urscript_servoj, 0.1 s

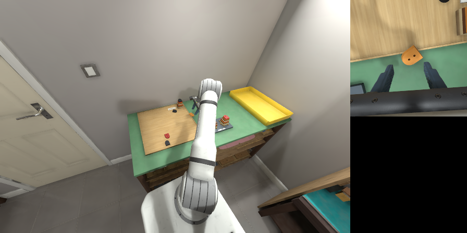R joints 37 60 67 17 54 -129, 634 -373 868, 14 19 -97, 98 -16 11, 57. Torso joints 544. Base. Head -25 45. Camera -3 116 1578, 64 -30 -71, -42 -91 0
servoj([0.6544, 1.0522, 1.1718, 0.2991, 0.9415, -2.2594])
rq_move(122)
set_torso([0.544])
set_base([0.000, 0.000, 0.0000])
set_head([-0.4340, 0.7851])

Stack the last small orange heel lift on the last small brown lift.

servoj([0.6711, 1.1196, 1.0511, 0.3365, 1.0879, -2.5509])
set_base([0.000, 0.000, -0.0003])
set_head([-0.4353, 0.7850])
